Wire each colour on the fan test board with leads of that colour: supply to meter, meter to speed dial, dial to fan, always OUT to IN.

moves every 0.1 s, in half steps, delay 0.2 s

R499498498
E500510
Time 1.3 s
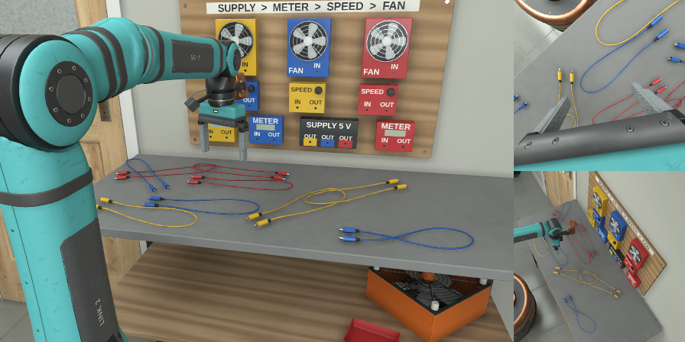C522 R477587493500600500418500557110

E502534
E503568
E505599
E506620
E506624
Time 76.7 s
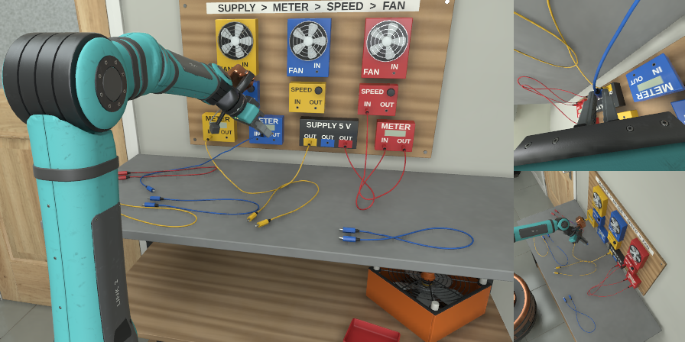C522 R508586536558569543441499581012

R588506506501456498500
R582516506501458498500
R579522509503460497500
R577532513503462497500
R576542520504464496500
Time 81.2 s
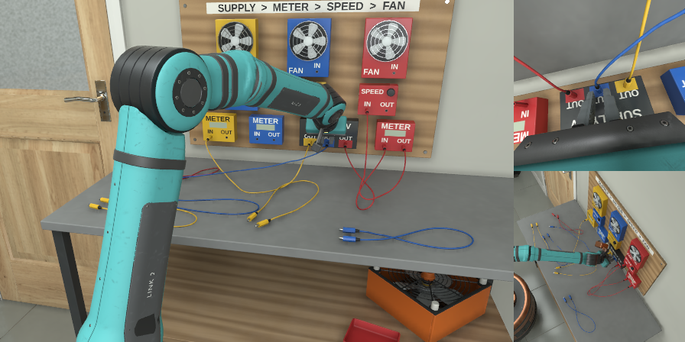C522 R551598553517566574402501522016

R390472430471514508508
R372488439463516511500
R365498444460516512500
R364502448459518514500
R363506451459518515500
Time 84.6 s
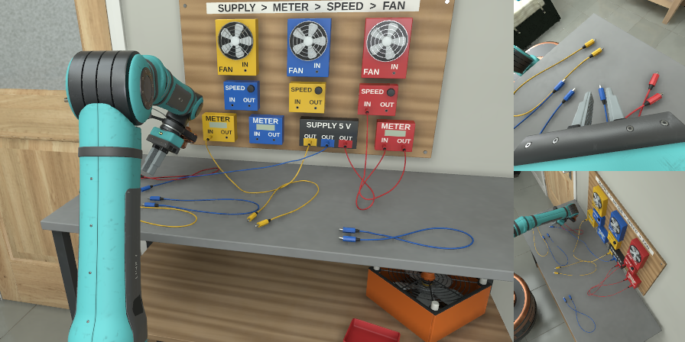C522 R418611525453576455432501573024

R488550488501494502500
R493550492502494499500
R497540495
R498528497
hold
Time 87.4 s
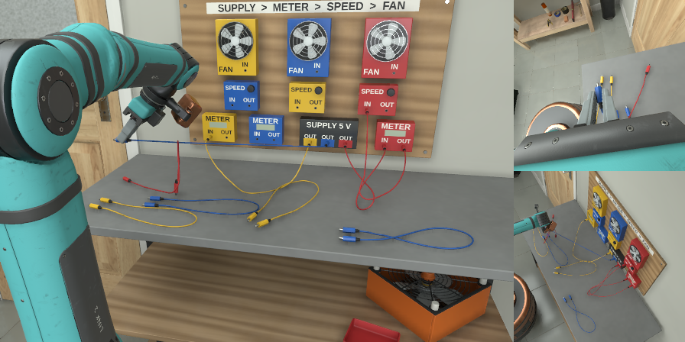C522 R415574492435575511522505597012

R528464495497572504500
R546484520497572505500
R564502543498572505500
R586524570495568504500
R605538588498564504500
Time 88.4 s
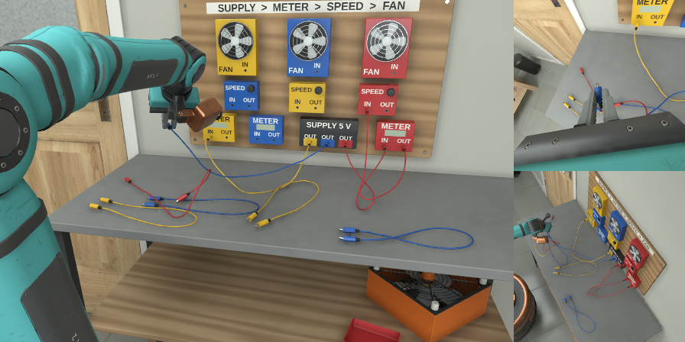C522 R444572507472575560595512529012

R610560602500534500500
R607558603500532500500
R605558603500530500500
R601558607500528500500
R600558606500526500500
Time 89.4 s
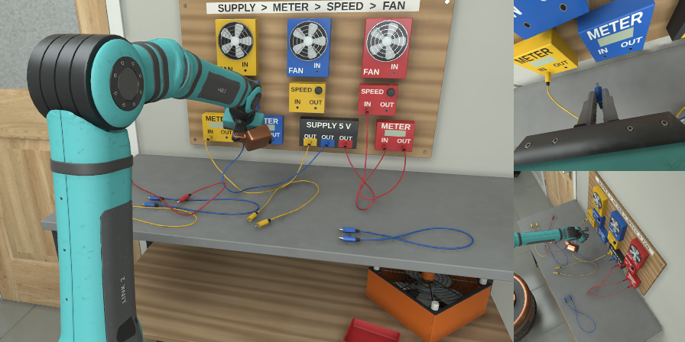C522 R490597554500575566597515483012

hold
hold
R500498498500500500500
hold
hold
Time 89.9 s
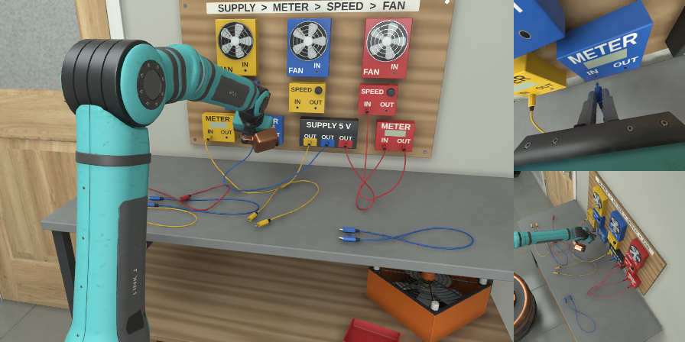C522 R496601563504574567597514479012

R499498504498500500500
R500498508
R502500511
R502498509500502500500
R502496509
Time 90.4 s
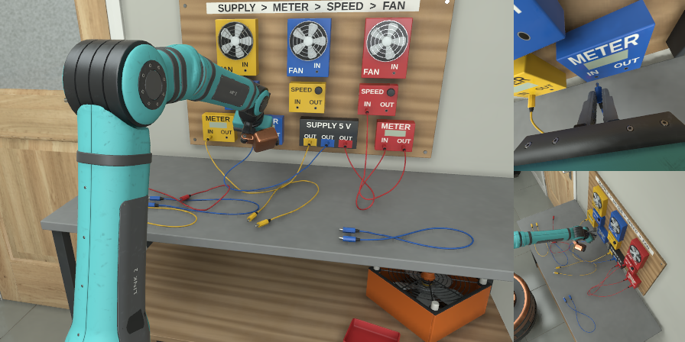C522 R496602564504575566597514479012

R504496513
R505498515
R505498517
R505498519
R504498521
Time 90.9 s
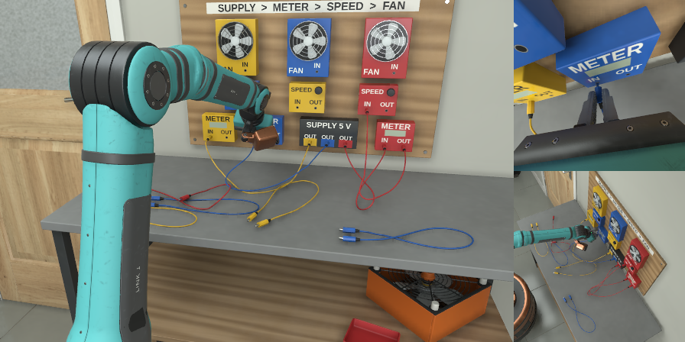C522 R497602568504575566596514478012

hold
hold
hold
R500498502
R499498496
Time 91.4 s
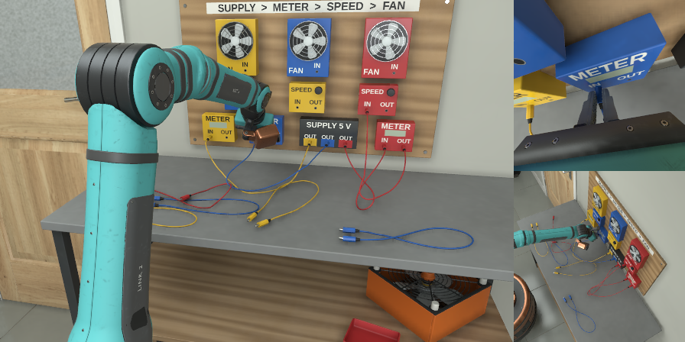C522 R497602570504576565597514478012

R499498494
hold
hold
R499496496498500500510
R499496496498500500504
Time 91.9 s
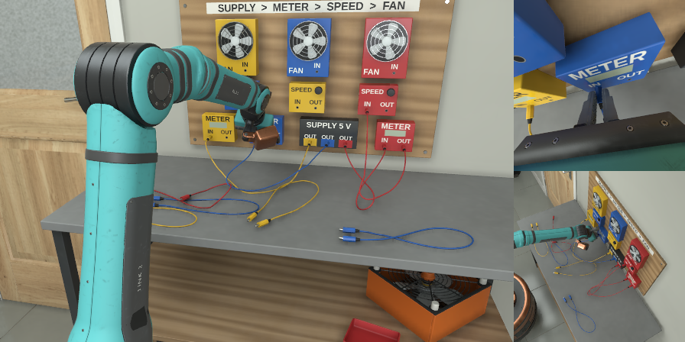C522 R497602569505575566596514478012

R499494492
R498474477
R498454457500498500500
R503434427502492500500
R516432405500482500500
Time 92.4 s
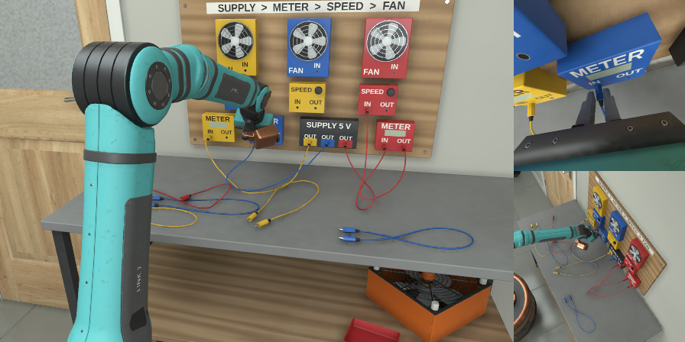C522 R497600567505575566597513478016

R535450385500466498500
R551472376499452496508
R562494370499444496500
R568504369500440496500
R570512370500438496500
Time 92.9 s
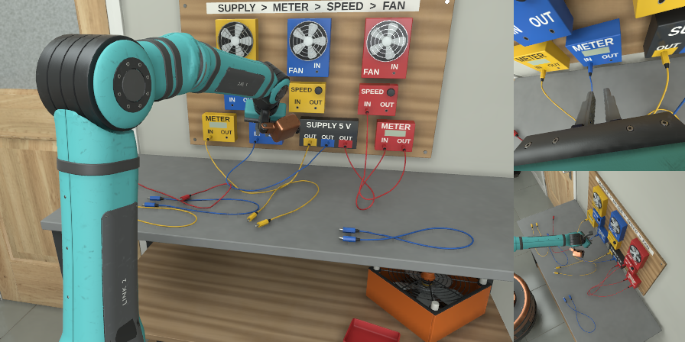C522 R503589544491575565599512500024

R571516370501438494500
R573520370502440494500
R574520371501440496500
R574522370501440496500
R577524370502440496500
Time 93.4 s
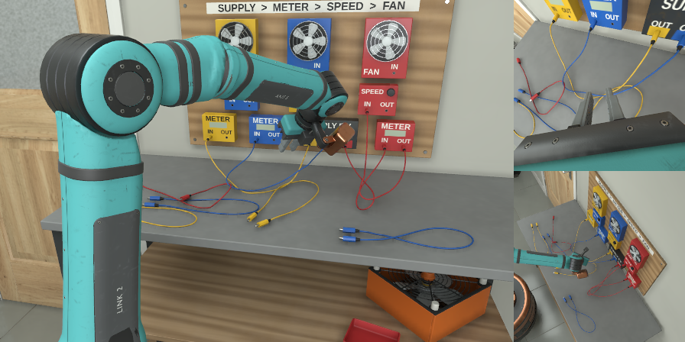C522 R519593515465575556588507546024

R576526368502440496500
R577528369501440497500
R577528370501440497500
R578530372501442497500
R574534378501446498500
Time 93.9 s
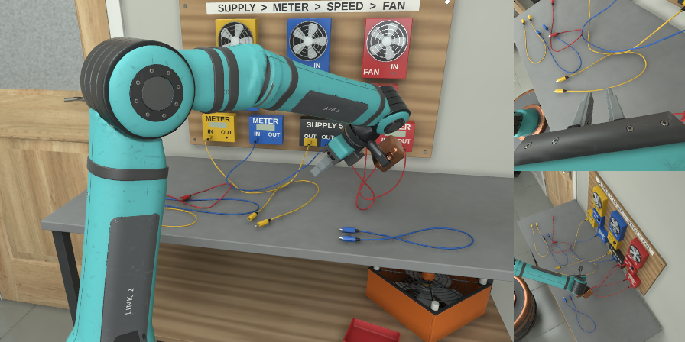C522 R537598485445575536558503581024

R566540389502452498500
R549546418502462500500
R531548446500474500500
R514534474
R506516488
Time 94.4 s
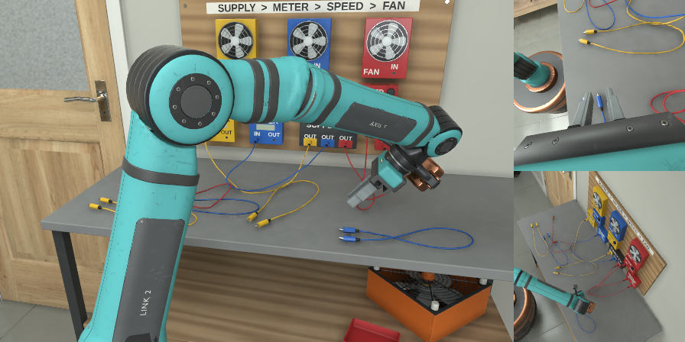C522 R552607462436575517525499597024

R500502496
hold
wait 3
R496498502
hold
hold
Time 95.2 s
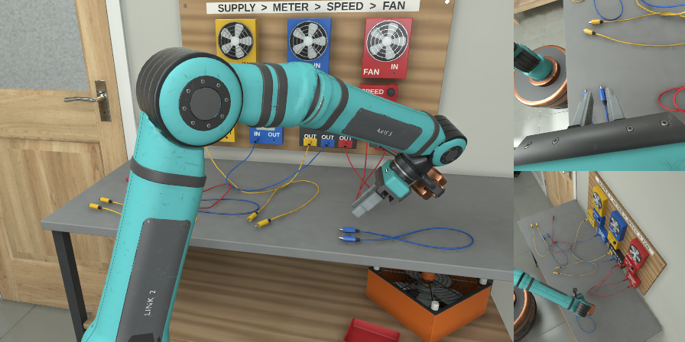C522 R553610459436575514521500598024

hold
R492510501500498498500
R488524501
R486538503500496500500
R488542501
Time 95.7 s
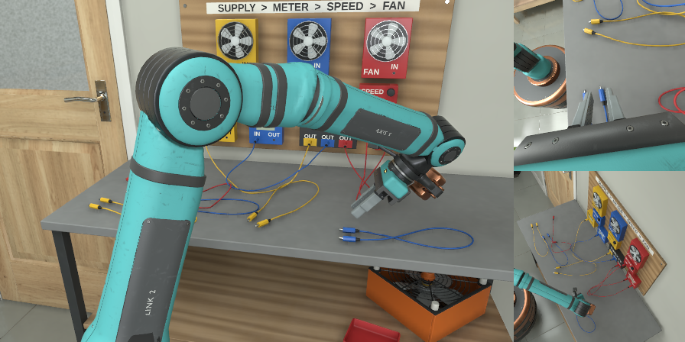C522 R553612460436576513520500598024

R492544501
R494536500500498498500
R496526500
R498518500
hold
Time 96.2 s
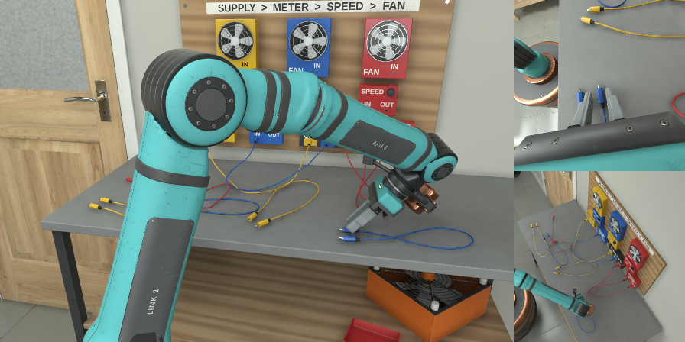C522 R551621460436576512519500598024

hold
hold
R498498500500500500476
hold
hold
hold
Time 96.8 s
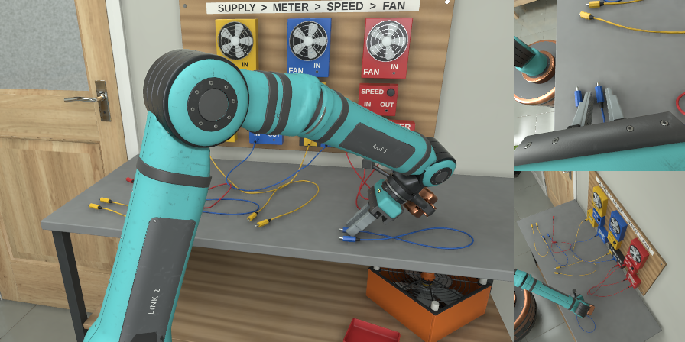C522 R551623460436576512518500598023

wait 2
R497468506500504500500
R497440516500510500500
R482416545502524498500
R465414574500538500500
R447424605502552500500
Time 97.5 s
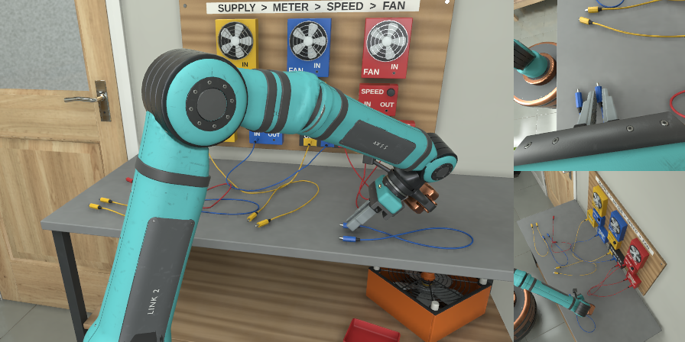C522 R551619461436576513521500598012

R437438623502562500500
R429454631502566500500
R426462636502570500500
R428472636502570499500
R429478636502570499500
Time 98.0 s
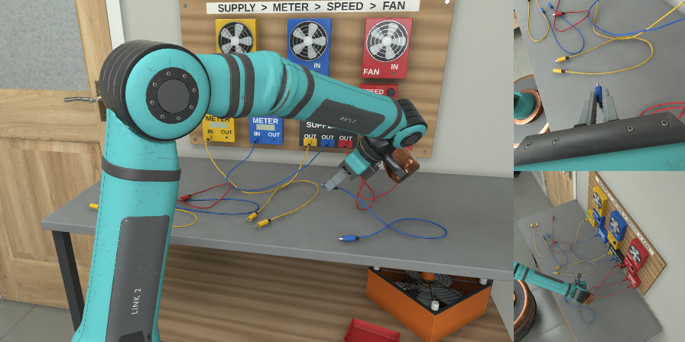C522 R540603484446576537556500583012

R429484637502570499500
R428488633503572500500
R429492631503572500500
R432496628503570500500
R437500626501566498500
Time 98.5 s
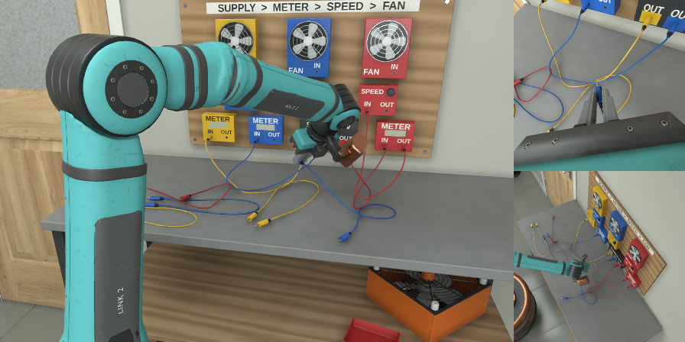C522 R524599515473576559591500541012

R442504623503560499500
R452508621503552499500
R465512619502542501500
R480512604502528500500
R494512582502516500500
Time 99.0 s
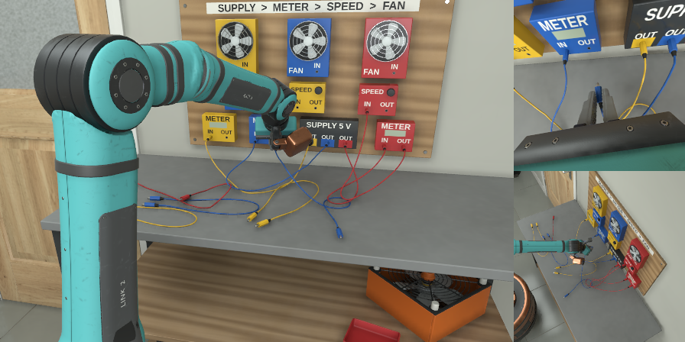C522 R511599544506576565600499492012

R502506546
R503500518
R500496502
R498496498500500500500
hold
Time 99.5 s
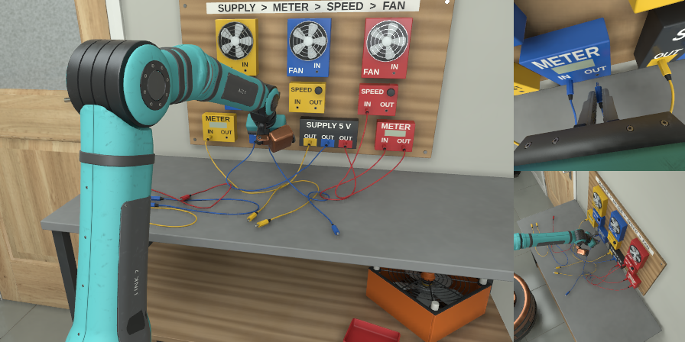C522 R509602560514575564598500479012

R500498498
hold
hold
R502496496
hold
R502496496
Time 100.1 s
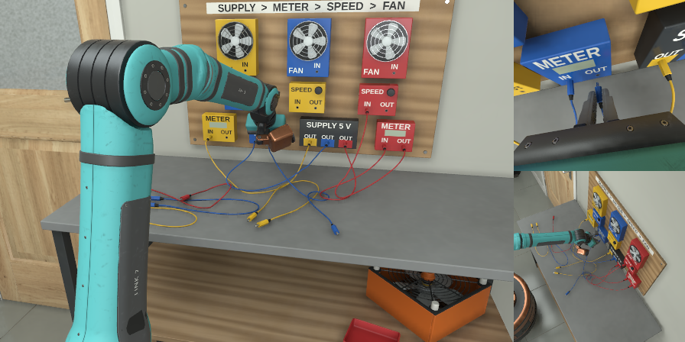C522 R509602560514575564598500479012

hold
hold
R504496502
R506498508500502500500
R505498510
R504498510
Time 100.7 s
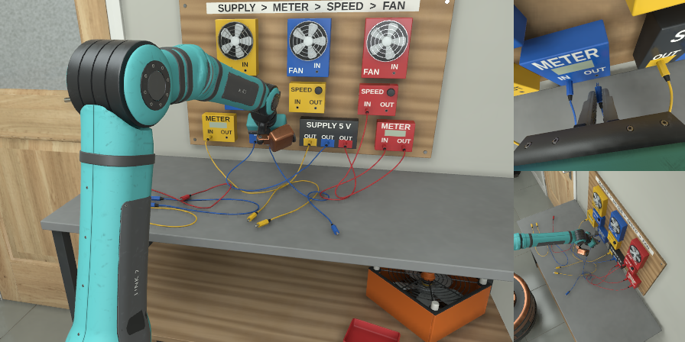C522 R509602561514575564598500479012

R504496510
R503498512
R503498516
R503498516
R503496518
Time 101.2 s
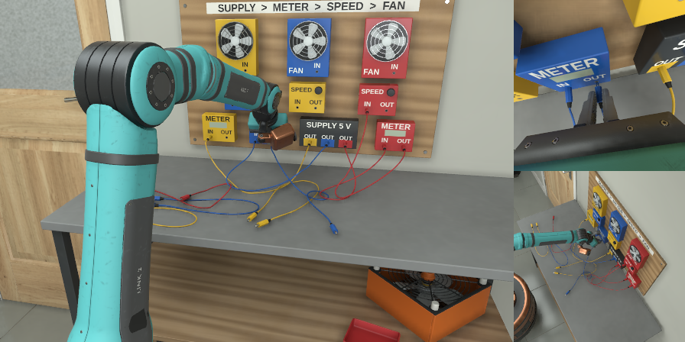C522 R510602564515576564597500478012

R505496522502500500500
hold
R505498516
hold
hold
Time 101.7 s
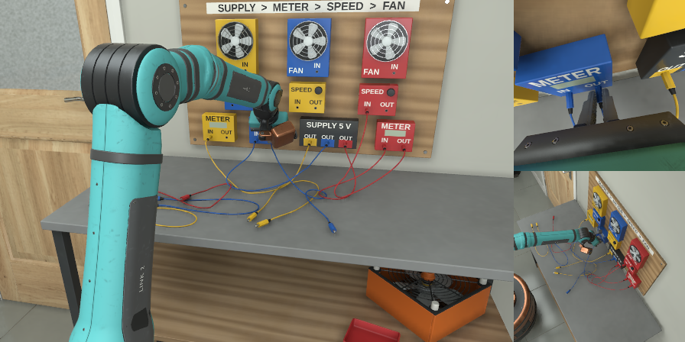C522 R511602566514577563598500478012

R502496500
R500496494
R500496492
hold
hold
R500496496
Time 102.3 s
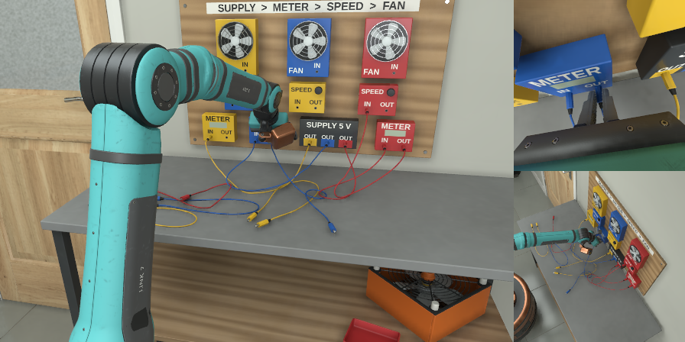C522 R511602566514575564598500478012

R500496496500500500500
hold
R500496496
R500496496500500500512
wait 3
R500496496
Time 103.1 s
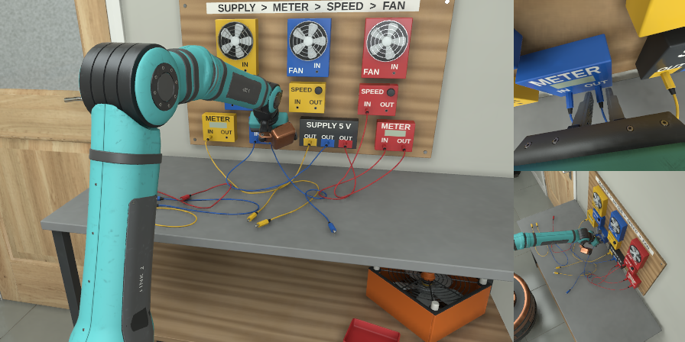C522 R511602566514575564598500478024

R497482480498500500500
R496466458496500502500
R498454426486498503500
R503454400476494505500
R516470379459492507500
R526488368447488509500
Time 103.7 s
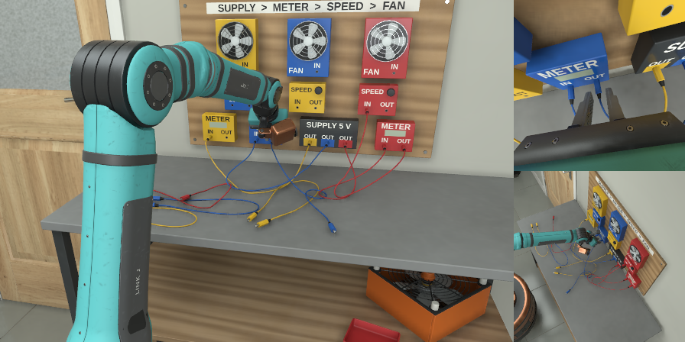C522 R510597560513578562598500478024

R536506363438488510500
R540514365435486510500
R543516365435488508500
R544518366433486507500
R546518366434486504500
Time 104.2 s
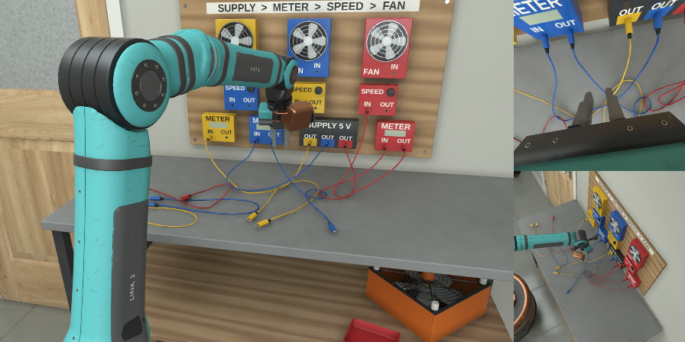C522 R516595531504596528599500487024

R548518367432486504500
R548518367434488503500
R550516367432488502500
R551516367433486500500
R553516372433486497500
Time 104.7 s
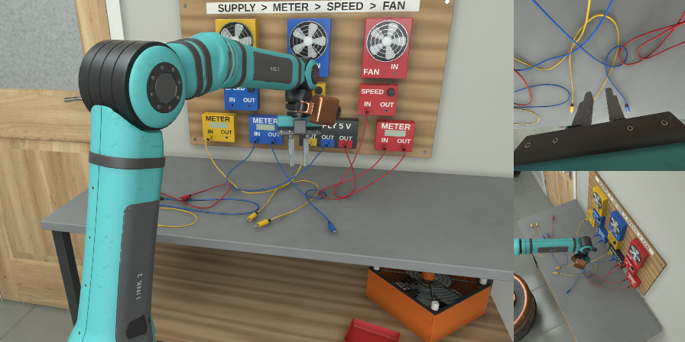C522 R526600501500598479600500498024

R552518376438488496500
R548524386440488496500
R538534412454490497500
R525540442467492496500
R512532472
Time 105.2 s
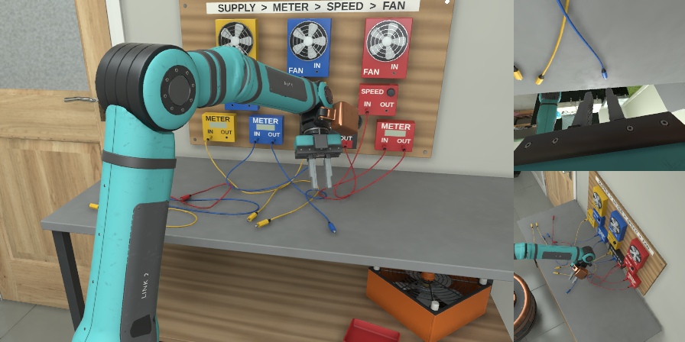C522 R538604473505576436600500508024

R504516487
hold
hold
hold
hold
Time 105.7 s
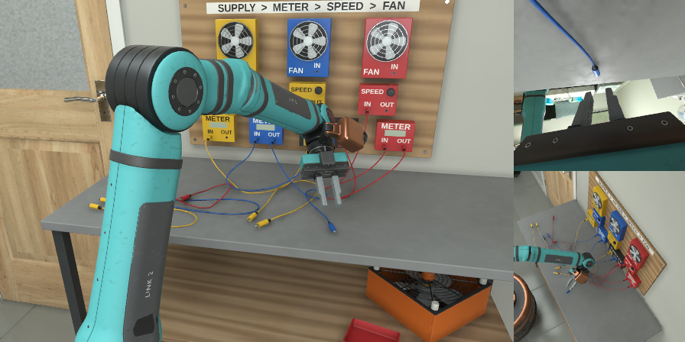C522 R541610465508566425599500511024

hold
R498498500
R498500502
hold
hold
R498498498
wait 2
R499510494
R501524488
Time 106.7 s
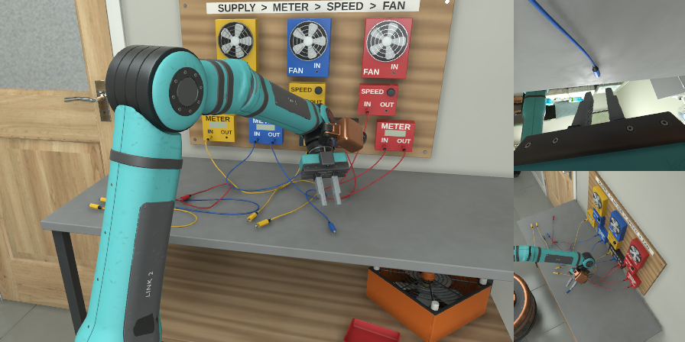C522 R541611466508566425599500511024

R502536484498502500500
R502542484
R501542490
R499538496
R498528498
